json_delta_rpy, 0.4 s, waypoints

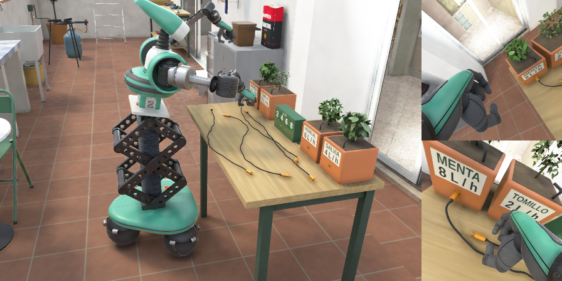R 523 -52 46, -2 23 -97, 100 -8 -3, 12, tips 17 27 106, 17 66 108, 6 44 74, -10 40 66, -22 39 59. L 476 209 351, 0 0 -100, -100 0 0, 12, tips 17 -28 107, 18 -66 108, 6 -44 74, -10 -40 67, -22 -39 60. Base. Camera -202 -1933 758, 24 88 -42, 97 -26 1

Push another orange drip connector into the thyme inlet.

{"right": {"position": {"x": 1.4, "y": -5.0, "z": -24.3}, "rotation": {"roll": -0.9, "pitch": -1.2, "yaw": 3.5}, "thumb": {"thumb_x": 0.0, "thumb_y": -0.6, "thumb_z": 0.5}, "index": {"index_x": -0.2, "index_y": -0.3, "index_z": -0.1}, "middle": {"middle_x": 0.0, "middle_y": -0.2, "middle_z": 0.1}, "little": {"little_x": 0.2, "little_y": -0.1, "little_z": -0.7}}, "left": {"position": {"x": 0.3, "y": 0.3, "z": -0.2}, "grip": 0.13, "thumb": {"thumb_x": -0.4, "thumb_y": 0.2, "thumb_z": -0.6}, "index": {"index_x": 0.0, "index_y": -0.1, "index_z": 0.1}, "middle": {"middle_x": -0.1, "middle_y": -0.1, "middle_z": -0.5}, "ring": {"ring_x": -0.1, "ring_y": 0.0, "ring_z": -0.8}, "little": {"little_x": 0.2, "little_y": 0.0, "little_z": 0.1}}, "base": {"forward": 0.1, "left": 0.0, "turn_left": 0.0}}
